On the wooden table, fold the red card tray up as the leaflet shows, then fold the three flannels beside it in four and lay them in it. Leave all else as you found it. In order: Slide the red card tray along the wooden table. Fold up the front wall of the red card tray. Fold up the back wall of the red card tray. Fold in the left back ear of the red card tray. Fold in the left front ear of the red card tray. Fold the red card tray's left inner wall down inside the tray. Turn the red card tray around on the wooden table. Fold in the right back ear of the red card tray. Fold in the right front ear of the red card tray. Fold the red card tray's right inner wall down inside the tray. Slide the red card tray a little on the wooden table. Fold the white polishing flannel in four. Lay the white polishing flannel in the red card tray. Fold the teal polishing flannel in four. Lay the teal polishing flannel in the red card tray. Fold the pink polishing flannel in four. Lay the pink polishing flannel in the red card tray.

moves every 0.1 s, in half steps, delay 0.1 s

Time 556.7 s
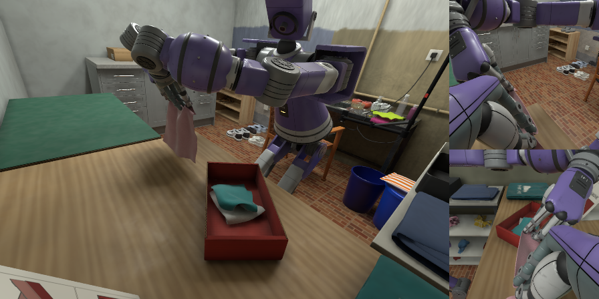C527 R458544438543587525539507408000t512537624i521549625m503549625r487547622e457515511 L472544413543586526544505410000t516463625i523450626m504450625r487453622e531518381

R460496476486500523500 L462496475486500523500
R461494477486500523500 L462496475486500523500
R463496476486500523500e500486493 L461494477486500523500
R462496475486500523500 L461494477488500522500
R462496475486500523500 L460496476488500522500
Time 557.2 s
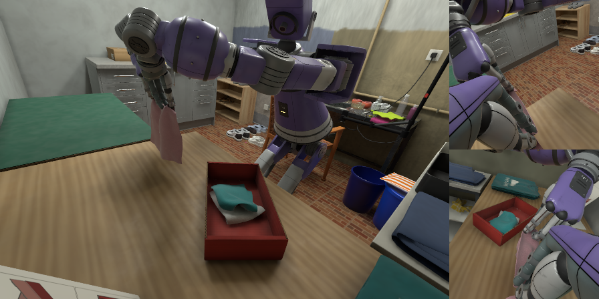C527 R446544430523596513538504407000t512537624i521549625m503549625r487547622e457513508 L461543406523596514544503410000t516463625i523450626m504450625r487453622e528512385

R460496476486500523500 L460496476486500523500
R465500480488500522500 L467500479485500521500
R487512492489500519500 L486512490487498520500e525506462
R508526502490500518500 L506526501490498518500e547522433
R517534508491500515500 L519534507491500515500e551532436
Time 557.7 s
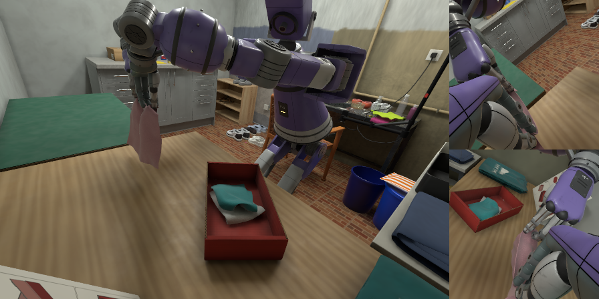C527 R437544424503600502537500407000t512537624i521549625m503549625r487547622e457512508 L451544400503600502543501410000t516463625i523450626m504450625r487453622e528510386

R519536511493500514500 L522538512493500514500e546534446
R525534517492500510500 L525534517495500510500
R533536521496500505500 L534538519498500504500
R533536521 L535538520
R533536521e506508534 L535536520501500502500
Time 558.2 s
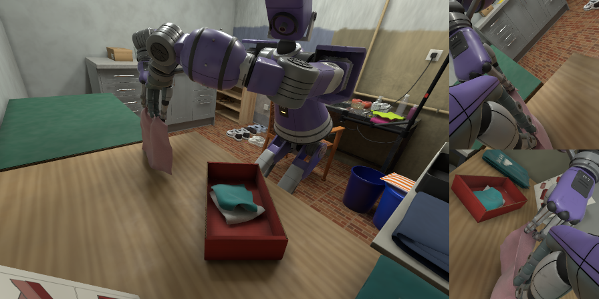C527 R443554428491600495537499407000t512537624i521549625m503549625r487547622e458517520 L457554403492600496544500410000t516463625i523450626m504450625r487453622e540518372

R535538520498500501500 L536536522499500503500
R535536520 L536536522
R535536520498500501500 L533536521
R533536521 L533538521501502502500m501505498
R531536523 L532538520
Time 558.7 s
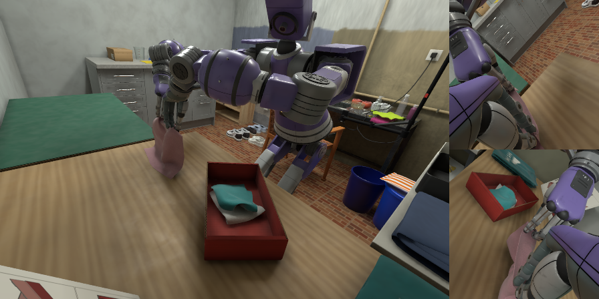C527 R453564433490599494537498407000t512537624i521549625m503549625r487547622e460521530 L467564409491599495544500410000t516463625i523450626m504450625r487453622e548524366

R533540521501500497500 L535538520501500497500
R533538521 L535536520e520510490
R533538521503500498500 L533538521
R535538520 L532536520502500499500
R532538520501500497500e509504521 L534538519503500498500
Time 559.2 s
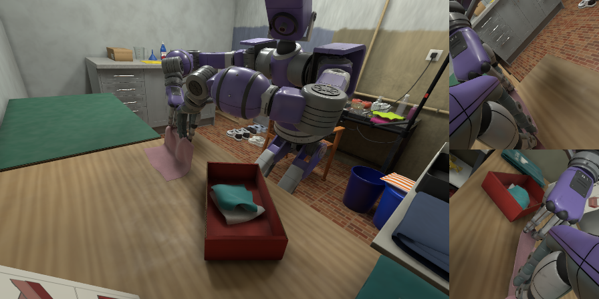C527 R462574439491599495537499407000t512537624i521549625m503549625r487547622e462524537 L476574415491599495543500410000t516463625i523450626m504450625r487453622e555529363

R532536520501500497500 L533538521502500496500
R533536521 L533538521
R529534519502500496500 L531534518502500496500
R527528516 L527526516
R526524514502498496500 L524524515502500496500
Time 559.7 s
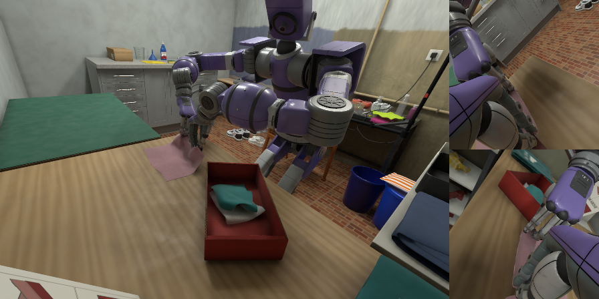C527 R471584445493600496537499407000t512537624i521549625m503549625r487547622e465527541 L485584420493600497544500410000t516463625i523450626m504450625r487453622e560534362

R524524515502500496500 L523524514502500496500
R524524515502500496500 L524524515502500496500
R523522514502500496500 L523522514502500496500
R514514507 L514514507
hold
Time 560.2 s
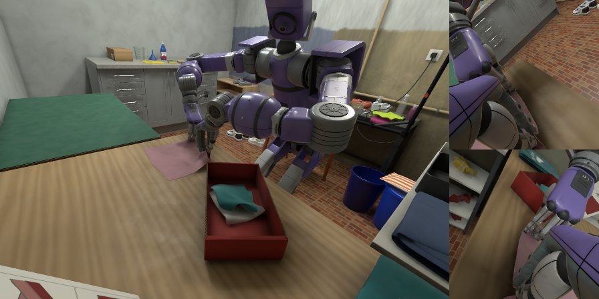C527 R478591449497600498537499407000t512538624i521549625m503549625r487547622e466529544 L492591424497600499544501410000t516463625i523450626m504450625r487453622e563538362

hold
hold
R501506502 L501508502
R502514503500498500500 L505516504
R505520504 L506518506e502502499
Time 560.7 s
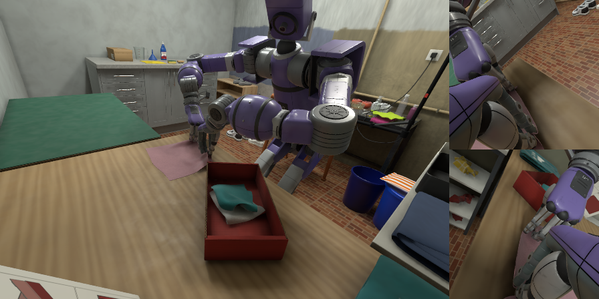C527 R479592450497600498537499407000t512538624i521549625m503549625r487547622e466529544 L493593425497600499544501410000t516463625i523450626m504450625r487453622e563539362

R505520504500498500500 L507520503500498500500
R504518502 L507520503
R504516502 L505518504500498500500
R504510502
L503506501
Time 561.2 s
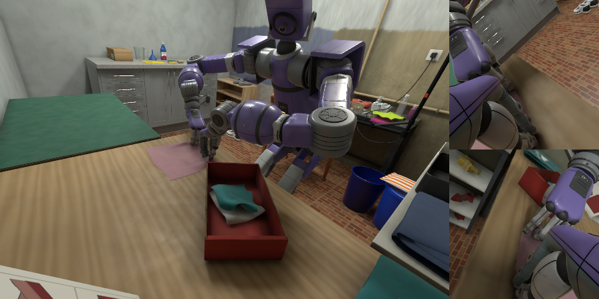C527 R480597450497600498538499408000t511538624i521549625m503549625r487547622e467531544 L494597426497600499545501411000t516463625i523450626m504450625r487453622e564540362

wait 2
Rt506514495i499492497m501497498r500502500 Lt501482493i497509496m500503498r500498500
Rt505501499i500506501m501509500r500508500 Lt500496497i498496500m500491500r500492500
Rt504484501i501523502m500520501r498525501 Lt499514500i500480501m500483501r498475501
Rt504477501i501527501m500522500r499526501 Lt499522500i500474500m500479501r499475500
Rt502475501i500529500m500517500r501519500 Lt500524500i499476499m500484500r501482500
